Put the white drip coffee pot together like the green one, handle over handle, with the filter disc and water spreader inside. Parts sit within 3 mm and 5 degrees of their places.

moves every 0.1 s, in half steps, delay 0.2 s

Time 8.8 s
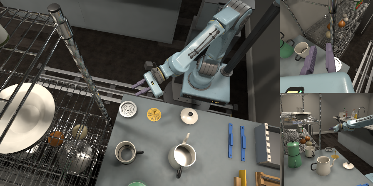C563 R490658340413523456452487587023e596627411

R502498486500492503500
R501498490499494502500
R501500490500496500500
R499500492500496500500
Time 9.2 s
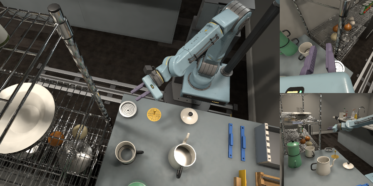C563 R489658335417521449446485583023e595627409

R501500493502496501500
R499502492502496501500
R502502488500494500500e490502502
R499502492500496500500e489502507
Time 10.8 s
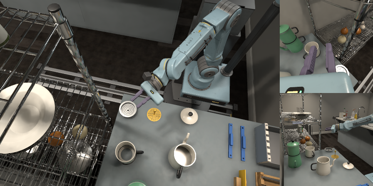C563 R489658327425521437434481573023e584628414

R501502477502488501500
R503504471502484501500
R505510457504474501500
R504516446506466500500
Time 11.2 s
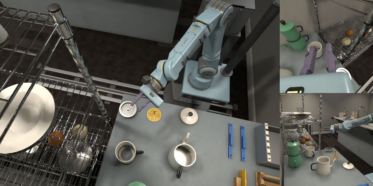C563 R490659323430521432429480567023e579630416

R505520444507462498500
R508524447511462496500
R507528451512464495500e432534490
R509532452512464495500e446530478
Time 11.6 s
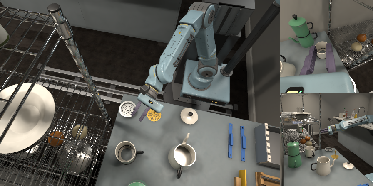C563 R491663311451526417413478545023e558638420

R505536460512466492500e456528468
R505536463515468492500e467524459
R503538469516468490500e472522453
R499542473516468490500e474524447
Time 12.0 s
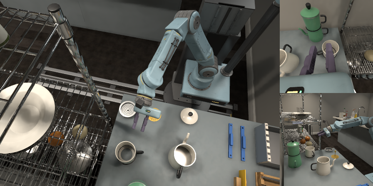C563 R492670301475536410404479518023e548644414

R495546478519470490500e470530446
R495548481523472491500e469534443
R492550485525474489500e467538443
R491550489525474489500e463546445
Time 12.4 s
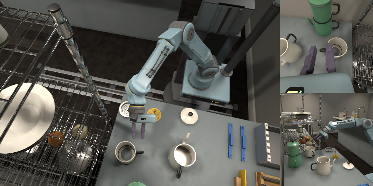C563 R492680295499550413401486493023e541650402

R490548494523476491500e462552449
R490544497522480492500
R491532498517486496500
R496518499510492498500
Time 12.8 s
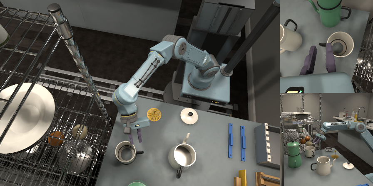C563 R490690293519564425404496473023e534661391

R497506500
R498502499501500498500
R500498500
hold
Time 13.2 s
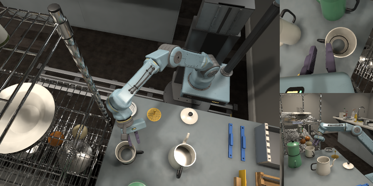C563 R488694293523568431405500468023e532664387

R501504498
R502518494
R503532490e505500491
R505538488
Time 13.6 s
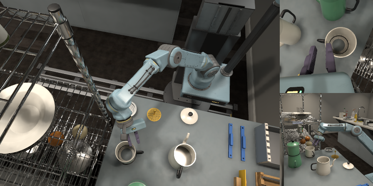C563 R489695292524568431405500468023e532664387

R506538487
R506536487
R507532488
R506526492
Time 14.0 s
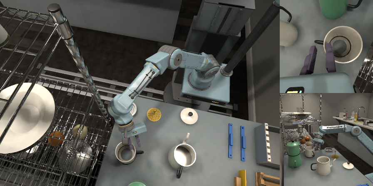C563 R490703290524568431405500468023e532665385

R504518495
R503508497
hold
hold
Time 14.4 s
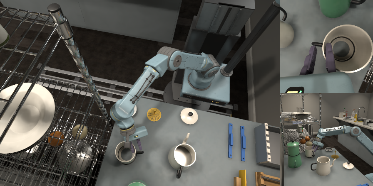C563 R491708288524568431405500468023e532665385

R500500500500500500476
hold
hold
hold
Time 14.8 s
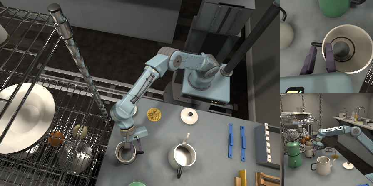C563 R491708288524568431405500468023e532665385

hold
hold
R500498500
R500488500
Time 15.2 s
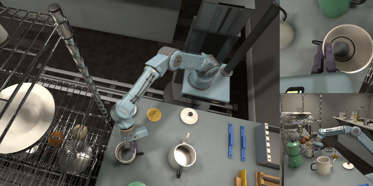C563 R491708288524568431405500468006e532665385

R500474500
R500458500
R500456500
R500466500
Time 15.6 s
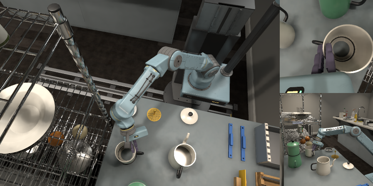C563 R491704288524568431405500468005e533665384

R500480500
hold
hold
hold
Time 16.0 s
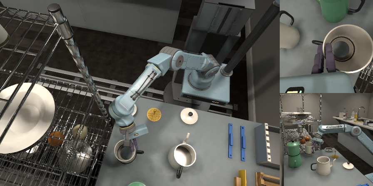C563 R491698288524568431405500468005e534664384

R506494500499506502500
R514488499499514502500
R523480501500524500500
R528478500500532500500
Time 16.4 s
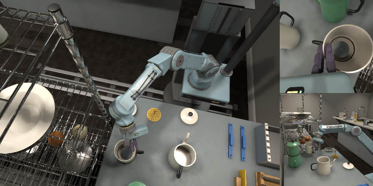C563 R491698288522568430405500470005e535663384

R533474501502536501500e557442519
R531474503502536501500e561448515
R530476502500534500500e571450502
R533476501500534500500e578454495
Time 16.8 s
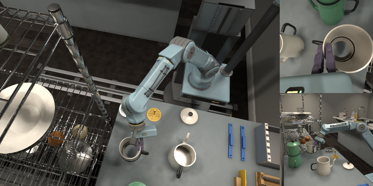C563 R498692288504568427400500495005e549649389

R533474501500536500500
R531476503502536501500
R531478503502536501500e578470488
R531478503500536500500e578474485
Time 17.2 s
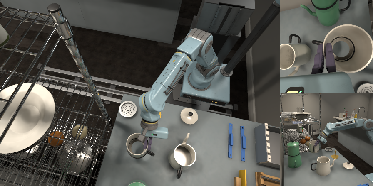C563 R504688288487568428402500518005e561642388

R531478503500534500500e574480486
R530480504502532501500
R527484502502528501500
R522488502500524500500
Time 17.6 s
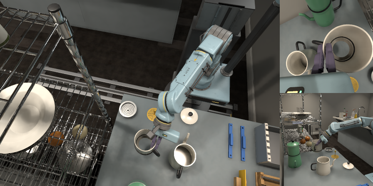C563 R512682289466568435411500546005e581635385

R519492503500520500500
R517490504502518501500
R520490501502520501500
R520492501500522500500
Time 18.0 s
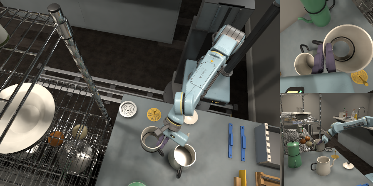C563 R517680289456568442421501561005e590634382

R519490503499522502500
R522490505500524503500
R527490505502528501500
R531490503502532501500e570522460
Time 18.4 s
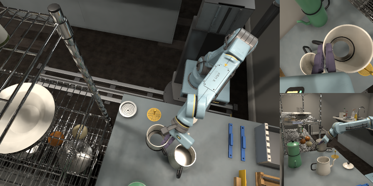C563 R521678290446568450432501573005e602636377

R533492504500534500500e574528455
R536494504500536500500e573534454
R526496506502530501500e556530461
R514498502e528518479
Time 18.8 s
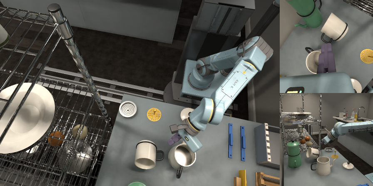C563 R529675291436568464451501587000e617641369

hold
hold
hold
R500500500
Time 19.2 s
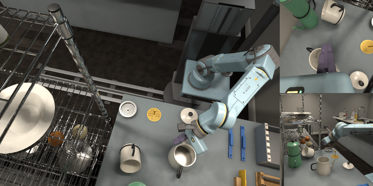C563 R531675291433568471460500592000e621643366

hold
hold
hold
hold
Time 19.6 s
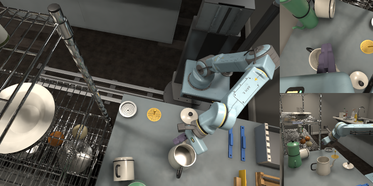C563 R531675291433568471460500592000e621643366

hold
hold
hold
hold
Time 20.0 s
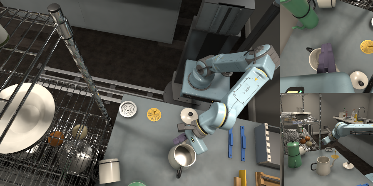C563 R531675291433568471460500592000e621643366

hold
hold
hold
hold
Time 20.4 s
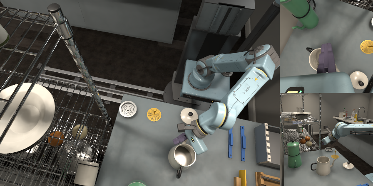C563 R531675291433568471460500592000e621643366

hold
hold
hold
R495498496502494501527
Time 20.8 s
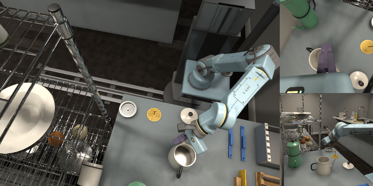C563 R531675291433568471460500592000e621643366

R488496490505486504500e488500495
R477496484509478505500e482504490
R475498477513472506500e473504488
R471498476514470509500e468502489
